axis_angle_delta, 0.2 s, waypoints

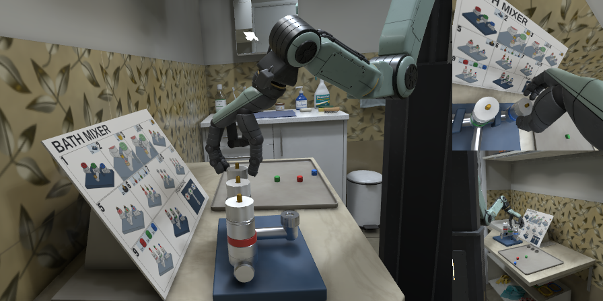R 611 -246 155, 0 0 -100, 9 -100 0, 53, tips 20 20 149, 31 92 150, 8 92 150, -13 48 79. Base. Camera 1104 140 337, -75 -62 -23, -63 78 -7

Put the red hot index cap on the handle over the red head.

position: -0.4 0.0 0.8; rotation: 0.00 0.00 1.00 1.5; gripper: 5.3; thumb: 0.0 0.0 0.0; index: 0.0 -0.1 0.0; middle: 0.0 -0.1 0.0; ring: 0.0 0.0 0.0
base: 0.0 0.0 0.0
